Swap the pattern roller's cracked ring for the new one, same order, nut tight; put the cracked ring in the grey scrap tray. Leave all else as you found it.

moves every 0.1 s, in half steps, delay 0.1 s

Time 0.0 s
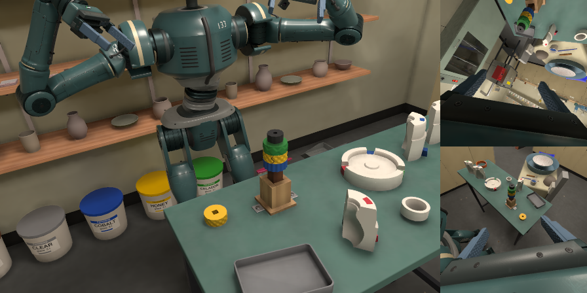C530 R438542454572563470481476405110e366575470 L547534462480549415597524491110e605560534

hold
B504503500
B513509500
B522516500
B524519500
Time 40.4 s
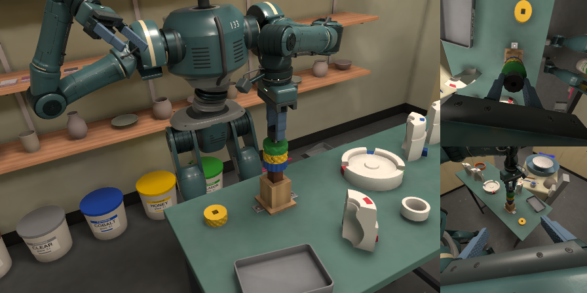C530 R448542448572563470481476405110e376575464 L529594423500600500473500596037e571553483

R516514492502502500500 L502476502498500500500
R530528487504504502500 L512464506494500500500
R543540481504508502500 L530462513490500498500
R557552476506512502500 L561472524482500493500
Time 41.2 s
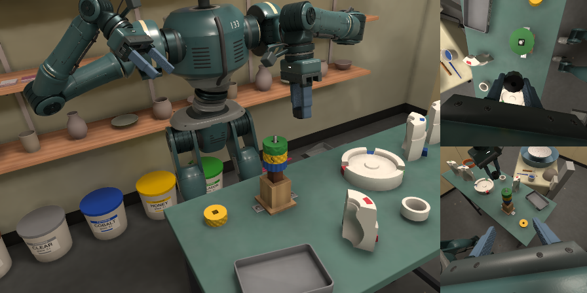C530 R466558440567567466471481406078e375574465 L547585430506598480473521594037e590551494

R551548475506510500500e525498467 L573494532476500493500
R565554472506512502500 L587494537474500493500
R575556470508514504500 L587496535474500491500
R579556472508516504500 L577496532476500493500
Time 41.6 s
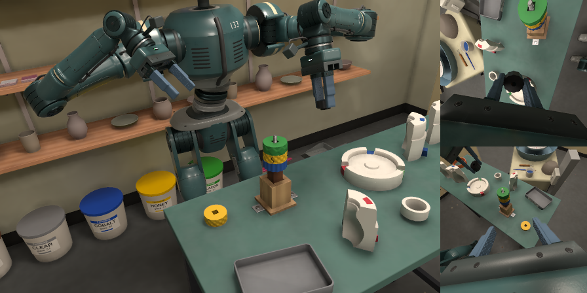C530 R478569435563569465464486408078e379572459 L564584437511592462475539589037e605553510

R581556474510518504500 L559496526480500493500
R585552476510520504500 L540498517488500496500
R589548479512520504500 L520498507494500498500
R591544483512522504500
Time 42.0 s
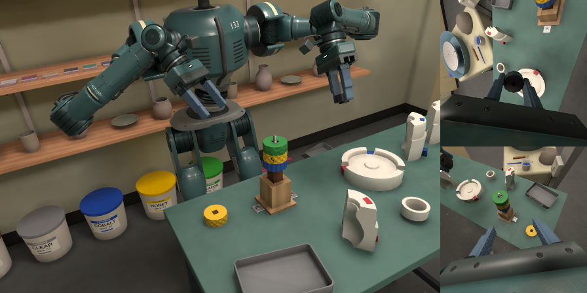C530 R495580429556574462453491412078e400581445 L575584442514586451477551583037e613555524

R592538487514524504500 L500500500
R592532491514524504500
R584526494512522504500
R570520496510518504500
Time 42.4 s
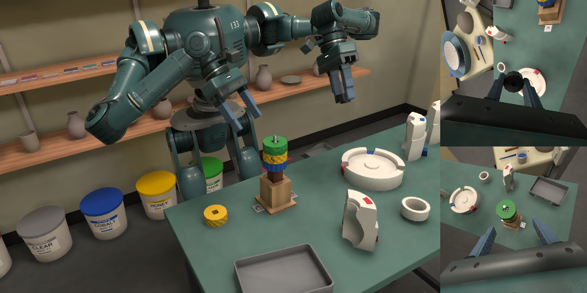C530 R515588427547580461439497421078e424585437 L575584442515586451477551583037e613556525

R552514498508514502500
R534508499506510502500
R518504501
hold
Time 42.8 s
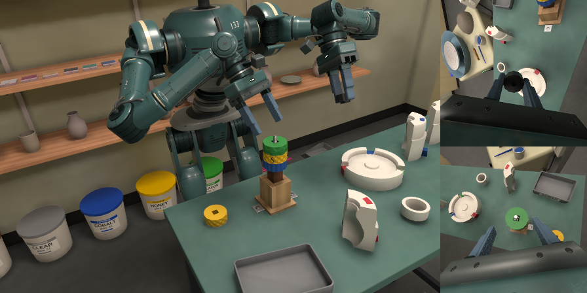C530 R525591426541583461432500427078e439584436 L575584442515586451477551583037e613556525

hold
hold
hold
R500506496
R500512492
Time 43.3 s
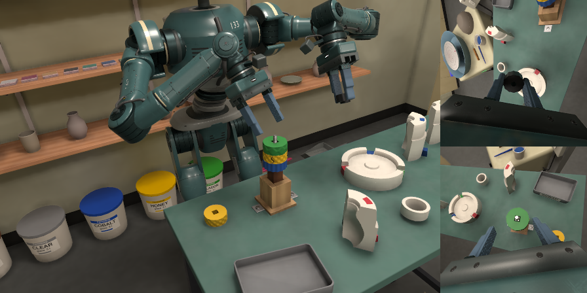C530 R525591426541583461432500427078e439584436 L575584442515586451477551583037e613556525

R504522484
R507530480
R511534480
R513532482
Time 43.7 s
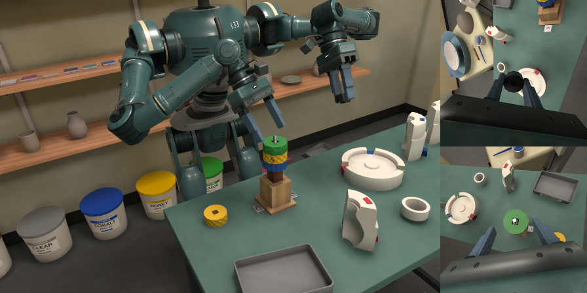C530 R526594424541583462432500427078e438586437 L575584442515586451477551583037e613556525

R512526488
R508516492
R504508496
hold
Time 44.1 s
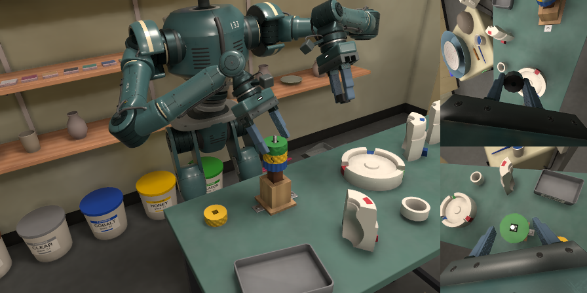C530 R528601421541583461432500427078e438588437 L575584442515586451477551583037e613556525

hold
R500500500500500500477
hold
hold
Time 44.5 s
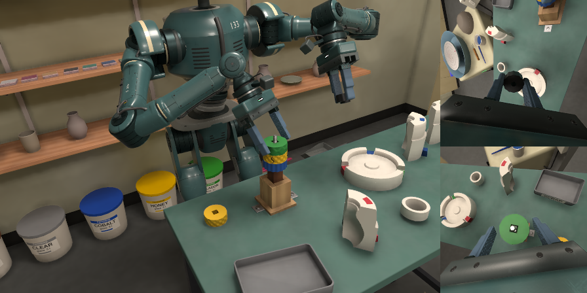C530 R528601421541583461432500427074e438588438 L575584442515586451477551583037e613556525

hold
hold
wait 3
R500492500
R500484500
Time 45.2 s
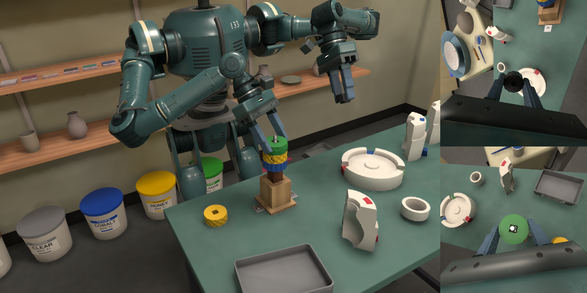C530 R528601420541583461432500427058e438588438 L575584442515586451477551583037e613556525

R500470500
R500458500
R500452500
R500456500
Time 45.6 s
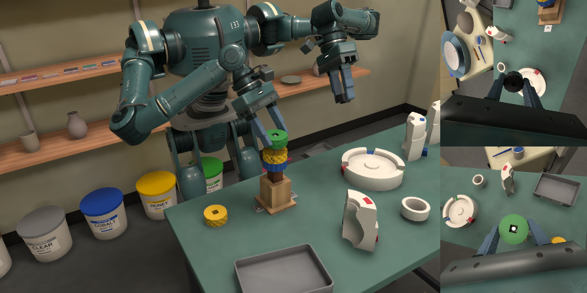C530 R528595420541583461432500427058e440585436 L575584442515586451477551583037e613556525

R500466500
R500478500
R500488500
hold
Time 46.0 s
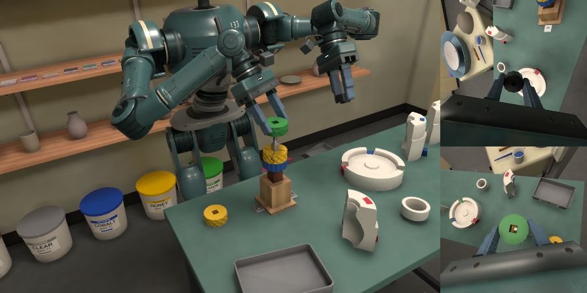C530 R528588421541583462432500427058e442581435 L575584442515586451477551583037e613556525

hold
hold
R494494494
R488488484
R479482467500502500500
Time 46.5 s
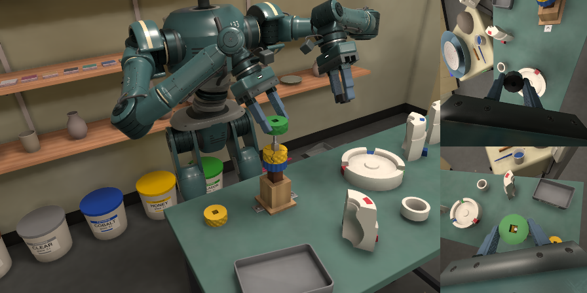C530 R528587420541583461432500427058e442581435 L575584442515586451477551583037e613556525

R471482451
R460486433
R450496421
R448516416
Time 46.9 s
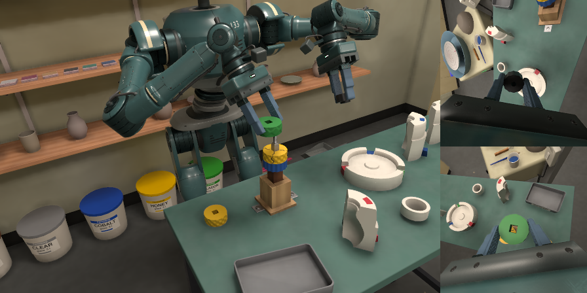C530 R523584413541583461431500427058e437579434 L575584442514586451477551583037e613556525

R454540427500502500500e458520509
R468568447e464538515
R479588467
R489600482
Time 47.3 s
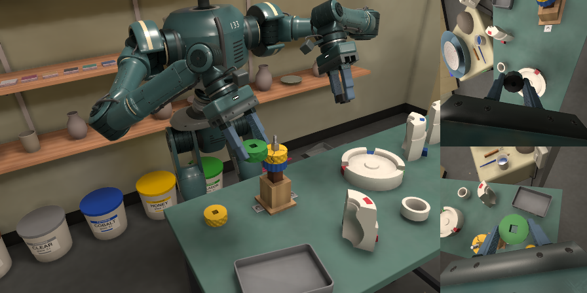C530 R512591396540583461431500428058e427582436 L575584442515586451477551583037e613556525

R492604488
R494604490500500498500
R494604492
R494604492
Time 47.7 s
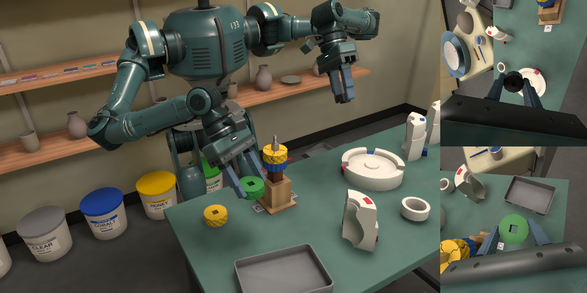C530 R510610392540583461431500428058e422592440 L575584442515586451477551583037e613556525

R496598494
R498586496
R500568500
R500548500500502500500
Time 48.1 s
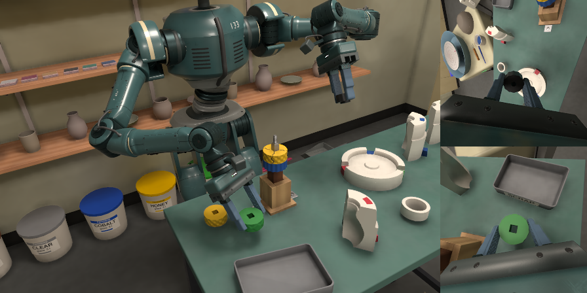C530 R509634391541583461431500428058e420599445 L575584442515586451477551583037e613556525

R500532502
R500520500
R500516500
R500510500
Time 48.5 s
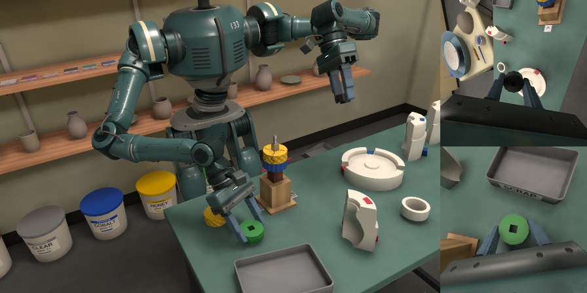C530 R509641391540583461430500428058e421602447 L575584442515586451477551583037e613556525

hold
hold
R500504502500500500515
R500502502
R498494504
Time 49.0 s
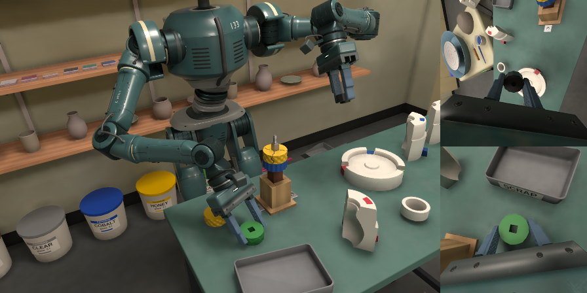C530 R509642391540582460430500428058e421602447 L575584442515586451477551583037e613556525

R494482506
R490460510
R485442518
R485428528
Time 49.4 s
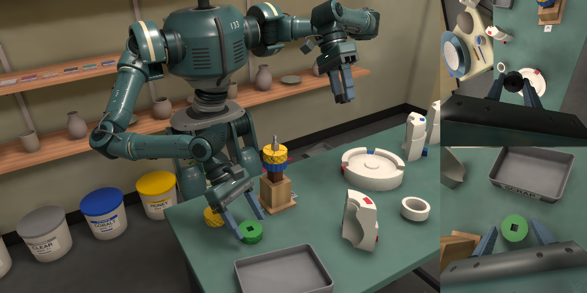C530 R508637392540582460430500428074e419601447 L575584442514586451477551583037e613556525

R485420538
R487416548
R488416556498500498500
R488414560
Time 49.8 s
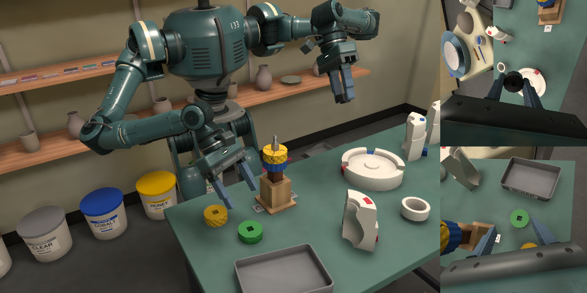C530 R505620401541582460430500428073e414596445 L575584442514586451477551583037e613556525

R490418560500500498504
R498418560498498498500
R514428560
R542450557498500498500
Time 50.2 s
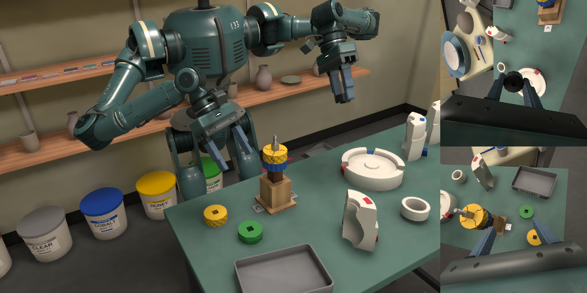C530 R504603414543580459431500428077e413592443 L575584442515586451477551583037e613556525

R569472552496500496500
R575488542496500496500 L502500500
R563496530
R545500519498500498500
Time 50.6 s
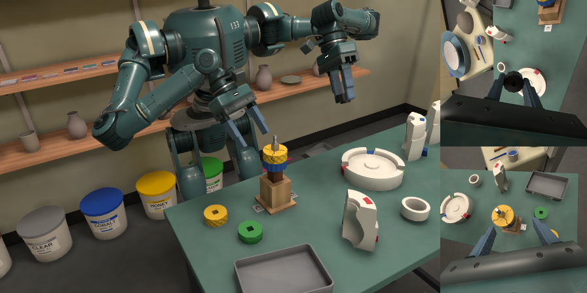C530 R517597424544579457430500428077e426591439 L575584442515586451477551583037e613556525

R530500513
hold
R504500502
hold
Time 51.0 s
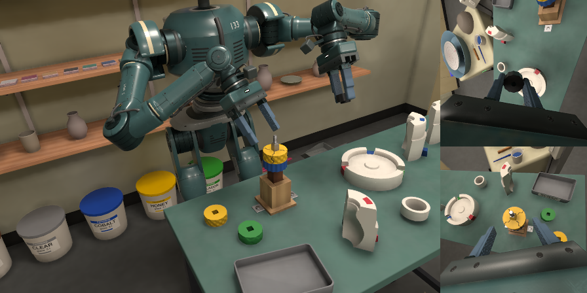C530 R522597426545578456430500428077e434591439 L575584442515586451477551583037e613556525

hold
R504506496
R508512492
R512522488
R517528482
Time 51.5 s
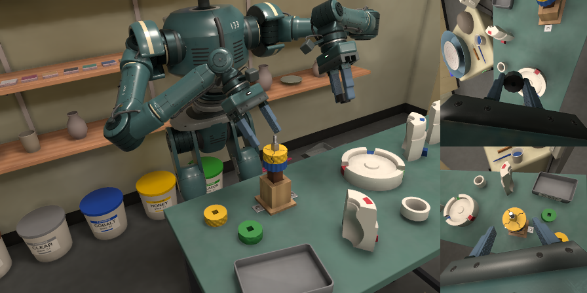C530 R524599425545578456430500428077e434591439 L575584442515586451477551583037e613556525

R519532481
R519532483
R514524486
R508514490
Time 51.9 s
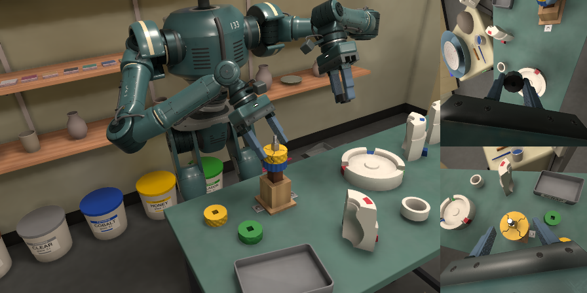C530 R527605421545578456430500428077e435594440 L575584442515586451477551583037e613556525

R504508496
hold
hold
R500500500500500498478
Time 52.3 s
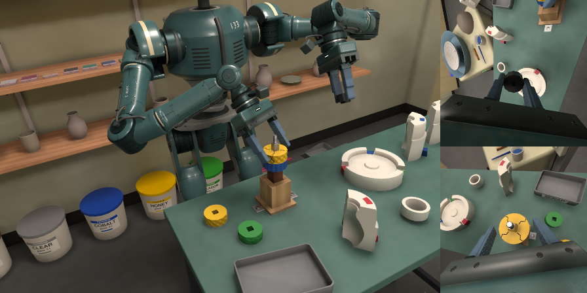C530 R528607420545578456430500428077e435594440 L575584442515586451477551583037e613556525

hold
R500500500500500500500
hold
hold
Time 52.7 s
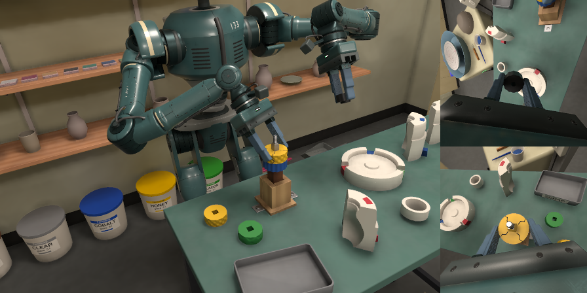C530 R528607420545578456430500428059e435595440 L575584442515586451477551583037e613556525

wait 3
R500488500
R500474500
R500456500
R500442500
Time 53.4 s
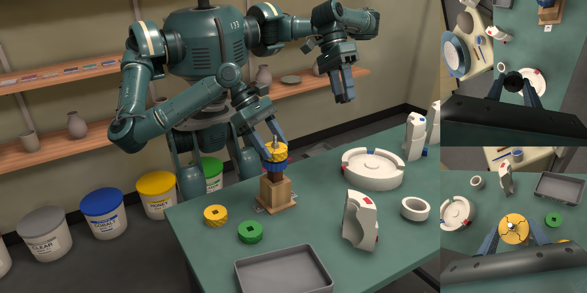C530 R528604420545578456430500428059e436593440 L575584442515586451477551583037e613556525

R500434500
R500440500
R500452500
R500466500
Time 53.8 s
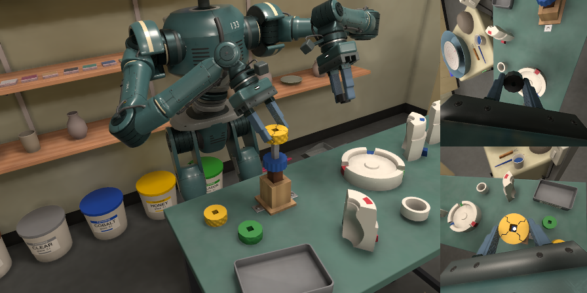C530 R528592421545578456430500428059e439587437 L575584442515586451477551583037e613556525

R500482498
hold
hold
hold
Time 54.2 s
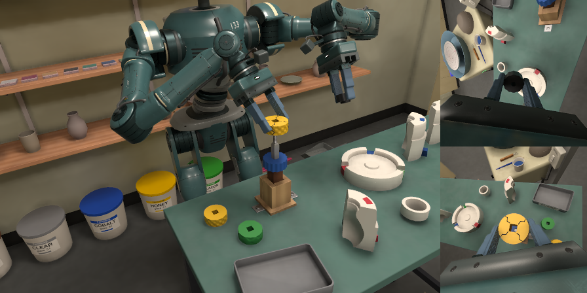C530 R528587420545578456430500428059e441585436 L575584442515586451477551583037e613556525

R494498492500504500500
R489494480500506500500
R481488461500512500500
R476484445500516500500
R470486427500522500500
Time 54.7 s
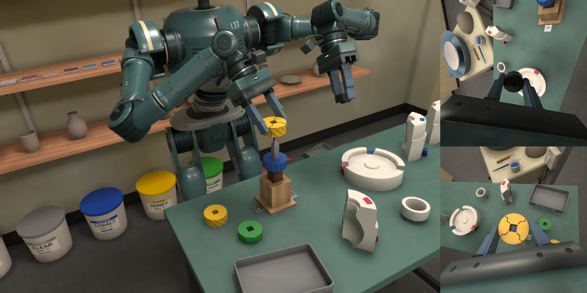C530 R526586416543578454427500432059e439584436 L575584442515586451477551583037e613556525

R468494415498526500500
R471510407498526500500
R475524405500526500500
R485542408500522500500
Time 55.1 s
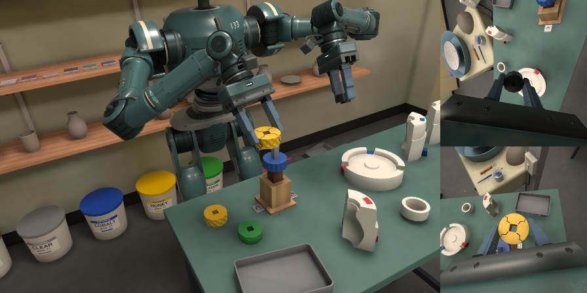C530 R520585402536578448418500443059e437581435 L575584442515586451477551583037e613556525

R494558414500520500500
R504572424498516500500
R510582432498514500500
R514586438498510500500
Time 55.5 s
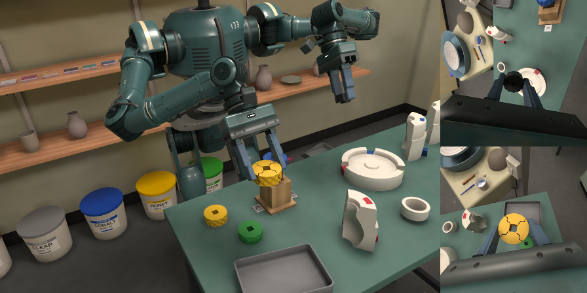C530 R517594383527578444410500457059e438583435 L575584442515586451477551583037e613556525

R516586440500510498500
R516588442500510498500
R518588444500508500500
R517590450498508500500e546502507
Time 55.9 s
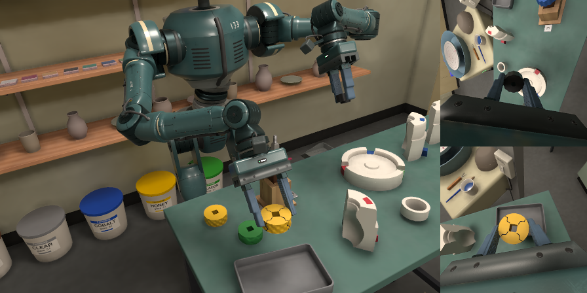C530 R520612369522578442406500465059e445587437 L575584442515586451477551583037e613556525

R515590458498506500500e546500509
R509578474498504500500e534500507
R506566492e520506507
R504548500500500498500
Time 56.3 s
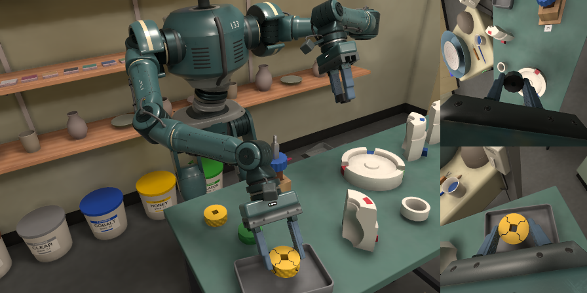C530 R522633359518578440405499470059e454588439 L575584442515586451477551583037e613556525

R502532502
R500522500
R500518500
hold
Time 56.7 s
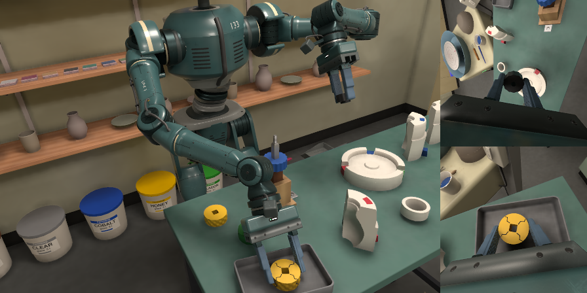C530 R522641359519578440405500470059e455589440 L575584442515586451477551583037e613556525

R500508502
hold
hold
R500506502500500500514
R500502502
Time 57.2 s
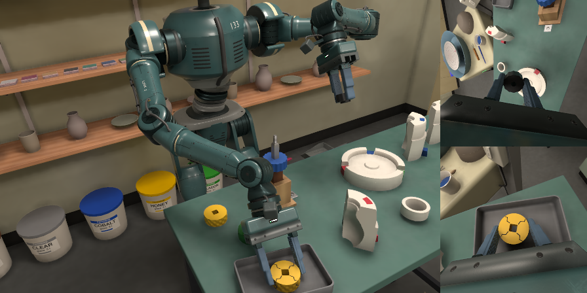C530 R522641359519577440405500470059e456589440 L575584442515586451477551583037e613556525

R500490500
R500474500
R498460504
R494450510502498502505
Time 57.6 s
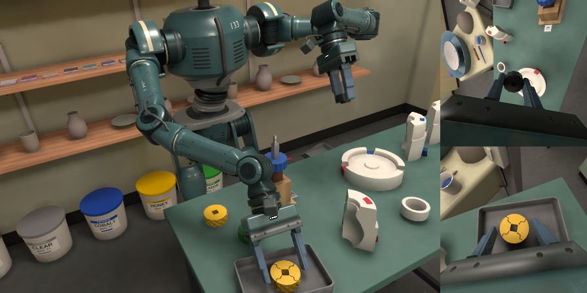C530 R522640359519577440405500470073e455589440 L575584442515586451477551583037e613556525

R479452529504494502500
R465462551504490502500
R448482571504486502500
R442496582506482502500
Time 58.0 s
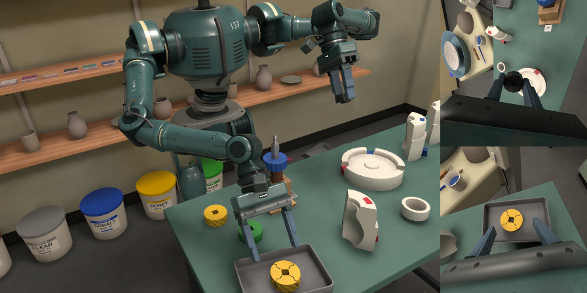C530 R518630365520579442406499466078e444588438 L575584442514586451477551583037e613556525

R437506588506482502500
R437506588506482504500
R437506588508482504500
R437504588508482504500
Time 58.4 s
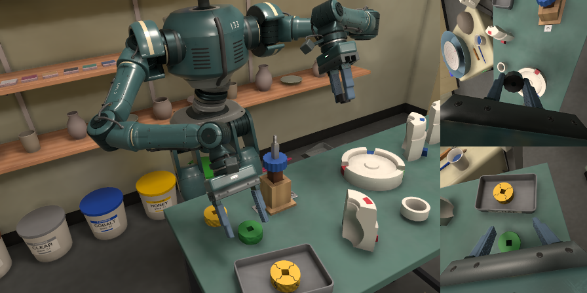C530 R506629382526581447411499455078e423591440 L575584442514586451477551583037e613556525

R437504590508482502500
R439504586506482502500
R446504574506484502500
R456504563506486502500
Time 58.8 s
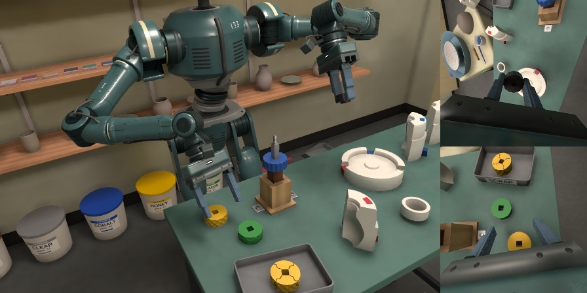C530 R492630402531584455418499442078e405590446 L575584442514586451477551583037e613556525

R471504543504490502500
R481502527
R492502512502498500500
hold
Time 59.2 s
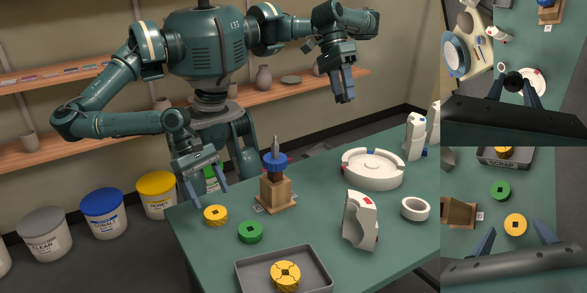C530 R486630411533585458422500438078e396587450 L575584442515586451477551583037e613556525

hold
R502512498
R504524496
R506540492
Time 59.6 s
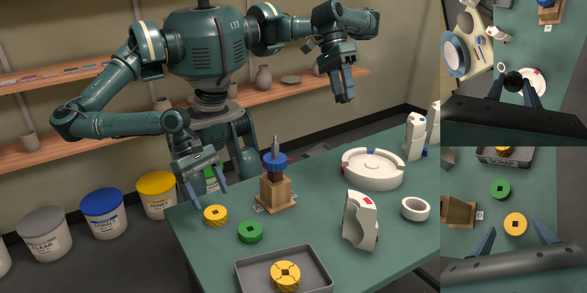C530 R486632410533585459422500438078e395587450 L575584442515586451477551583037e613556525

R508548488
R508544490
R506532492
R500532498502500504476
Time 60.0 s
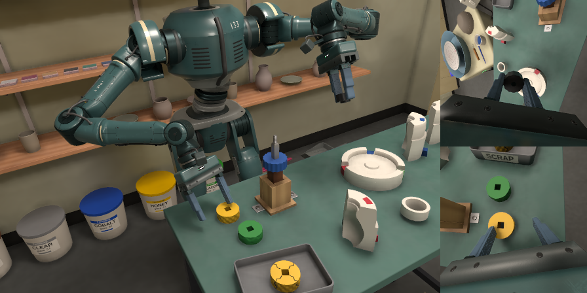C530 R488638408535584458422501437078e397591451 L575583442515586451477551583037e613556525

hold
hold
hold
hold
